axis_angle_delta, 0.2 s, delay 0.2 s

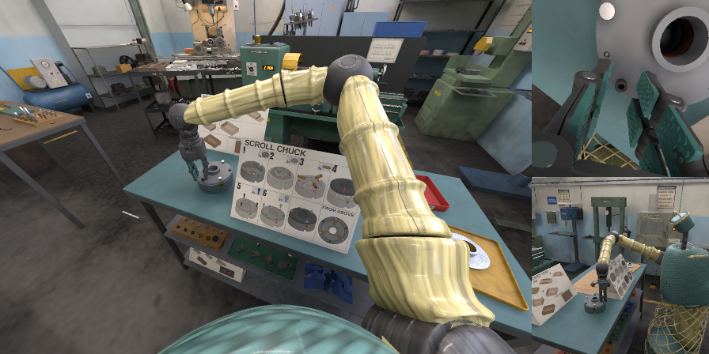R 745 23 104, 1 0 -100, -20 -98 0, 27. Base. Head -20 40. Camera 130 -30 555, 72 -27 -64, -35 -94 0

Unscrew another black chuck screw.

position: 1.5 -0.4 1.1; rotation: 0.01 0.01 -1.00 49.5
base: 0.0 0.0 0.0
